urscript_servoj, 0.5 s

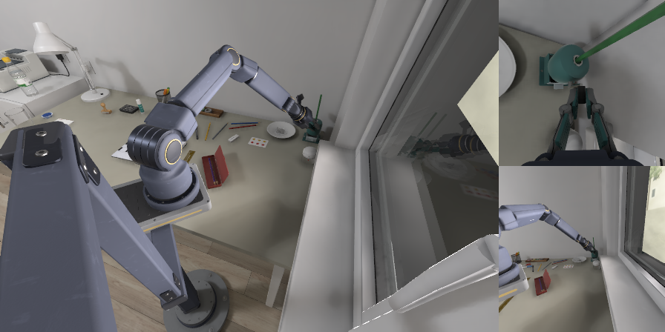R joints -45 74 -36 73 -52 -2 -137, 749 219 112, 74 0 -67, 55 -56 62, 12. Camera 144 -386 659, 30 64 -71, 91 -42 0
servoj([-0.7858, 1.2880, -0.6226, 1.2741, -0.9122, -0.0397, -2.3969])
rq_move(223)

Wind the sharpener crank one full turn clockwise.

servoj([-0.7150, 1.3210, -0.5918, 1.2086, -0.9395, -0.0404, -2.4088])
rq_move(233)
